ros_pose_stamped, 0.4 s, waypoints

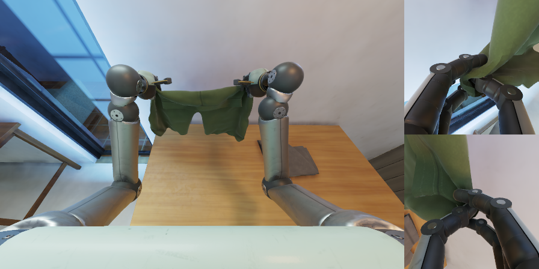R 636 -190 488, 80 8 -59, 59 5 81, 0, tips 0 -2 142, 23 -13 140, 0 12 150, -23 -7 141. L 623 200 488, 81 5 -59, -58 -8 -81, 0, tips 0 3 144, 23 10 141, 0 -14 149, -23 9 142. Base. Head 0 52. Camera 131 0 807, 61 0 -79, 0 -100 0
right_pose: {position: {x: 0.6355, y: -0.1898, z: 0.4877}, orientation: {x: 0.601, y: 0.659, z: 0.336, w: 0.304}}
right_gripper: {position: 0.0000}
right_thumb: {thumb_x: 0.0000, thumb_y: -0.0016, thumb_z: 0.1424}
right_index: {index_x: 0.0230, index_y: -0.0131, index_z: 0.1398}
right_middle: {middle_x: 0.0000, middle_y: 0.0120, middle_z: 0.1504}
right_ring: {ring_x: -0.0230, ring_y: -0.0072, ring_z: 0.1414}
left_pose: {position: {x: 0.6232, y: 0.2004, z: 0.4879}, orientation: {x: -0.664, y: 0.595, z: -0.318, w: 0.323}}
left_gripper: {position: 0.0000}
left_thumb: {thumb_x: 0.0000, thumb_y: 0.0035, thumb_z: 0.1436}
left_index: {index_x: 0.0230, index_y: 0.0104, index_z: 0.1412}
left_middle: {middle_x: 0.0000, middle_y: -0.0135, middle_z: 0.1494}
left_ring: {ring_x: -0.0230, ring_y: 0.0087, ring_z: 0.1418}
base: {forward: 0.0000, left: 0.0000, turn_left: 0.000}
head: {pan: 0.000, tilt: 0.909}

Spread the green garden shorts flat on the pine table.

right_pose: {position: {x: 0.6340, y: -0.1907, z: 0.4930}, orientation: {x: 0.594, y: 0.658, z: 0.341, w: 0.313}}
right_thumb: {thumb_x: 0.0000, thumb_y: 0.0178, thumb_z: 0.1297}
right_index: {index_x: 0.0230, index_y: -0.0131, index_z: 0.1394}
right_middle: {middle_x: 0.0000, middle_y: -0.0140, middle_z: 0.1384}
right_ring: {ring_x: -0.0230, ring_y: -0.0092, ring_z: 0.1396}
left_pose: {position: {x: 0.6220, y: 0.2024, z: 0.4930}, orientation: {x: -0.646, y: 0.606, z: -0.322, w: 0.335}}
left_thumb: {thumb_x: 0.0000, thumb_y: -0.0191, thumb_z: 0.1285}
left_index: {index_x: 0.0230, index_y: 0.0123, index_z: 0.1401}
left_middle: {middle_x: 0.0000, middle_y: 0.0114, middle_z: 0.1385}
left_ring: {ring_x: -0.0230, ring_y: 0.0113, ring_z: 0.1399}
